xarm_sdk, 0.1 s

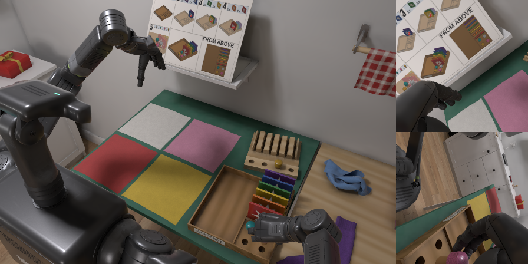R 336 -383 118, 40 18 -90, -40 92 0, 23, tips 14 25 124, 24 64 126, 6 62 125, -10 43 56, -22 42 51. L 514 116 423, 0 0 -100, -100 0 0, 96, tips 15 12 123, 21 -106 124, 4 -106 125, -13 -107 122, -28 -104 102. Base. Camera -153 -475 956, 63 40 -67, 51 -86 -3
right.set_servo_cartesian([335.8, -382.5, 117.6, 179.7, 26.0, -156.5])
right.set_gripper_position(200)
right.move_thumb(14.1, 25.5, 124.2)
right.move_index(23.8, 64.2, 125.6)
right.move_middle(5.8, 62.0, 125.1)
right.move_ring(-10.0, 43.0, 55.9)
right.move_little(-21.9, 41.7, 50.9)
left.set_servo_cartesian([513.6, 116.0, 423.0, 180.0, 0.2, -90.0])
left.set_gripper_position(850)
left.move_thumb(15.1, 12.0, 123.1)
left.move_index(21.1, -105.7, 124.2)
left.move_middle(4.0, -106.2, 125.3)
left.move_ring(-12.5, -106.9, 121.5)
left.move_little(-28.1, -104.4, 102.2)
base.move(0.0, 0.0, 0.0)

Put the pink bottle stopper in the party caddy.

right.set_servo_cartesian([337.8, -383.2, 97.4, 179.8, 26.0, -156.4])
right.set_gripper_position(68)
right.move_thumb(14.1, 37.5, 121.2)
right.move_index(22.8, 56.2, 123.6)
right.move_middle(5.7, 57.4, 123.2)
right.move_ring(-10.1, 43.2, 55.8)
right.move_little(-21.6, 41.7, 50.9)
left.set_servo_cartesian([513.5, 116.0, 423.1, 180.0, 0.2, -90.0])
base.move(0.1, 0.0, 0.0)
